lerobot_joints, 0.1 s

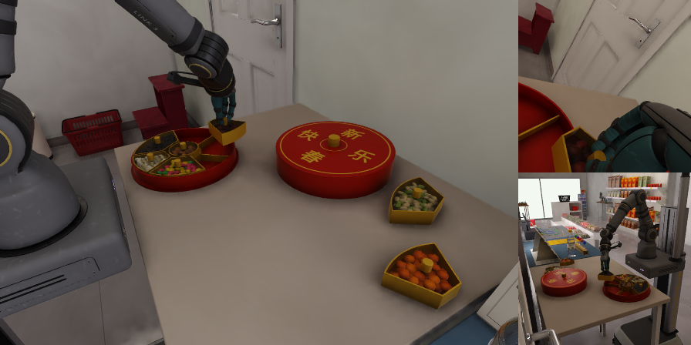R joints -2 15 6 122 69 31 -90, 448 160 956, -7 17 -98, 73 68 7, 7, tips 13 30 104, 17 49 105, 4 50 105. Torso joints 568. Base. Camera 215 -508 1254, 36 76 -54, 89 -46 -5
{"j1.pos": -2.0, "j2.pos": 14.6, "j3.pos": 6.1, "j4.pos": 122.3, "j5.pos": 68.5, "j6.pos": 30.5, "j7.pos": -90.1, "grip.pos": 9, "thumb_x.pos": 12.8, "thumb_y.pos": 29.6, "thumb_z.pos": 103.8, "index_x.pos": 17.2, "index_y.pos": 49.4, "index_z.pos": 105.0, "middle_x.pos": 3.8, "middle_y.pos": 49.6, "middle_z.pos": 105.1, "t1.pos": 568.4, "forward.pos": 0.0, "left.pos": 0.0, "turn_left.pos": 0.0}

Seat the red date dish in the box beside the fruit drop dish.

{"j1.pos": 1.1, "j2.pos": 8.7, "j3.pos": 5.9, "j4.pos": 132.0, "j5.pos": 71.3, "j6.pos": 33.5, "j7.pos": -98.4, "grip.pos": 0, "thumb_x.pos": 14.0, "thumb_y.pos": 42.8, "thumb_z.pos": 98.9, "index_x.pos": 16.8, "index_y.pos": 41.1, "index_z.pos": 101.9, "middle_x.pos": 4.1, "middle_y.pos": 44.3, "middle_z.pos": 102.9, "t1.pos": 568.4, "forward.pos": 0.0, "left.pos": -0.1, "turn_left.pos": 0.0}
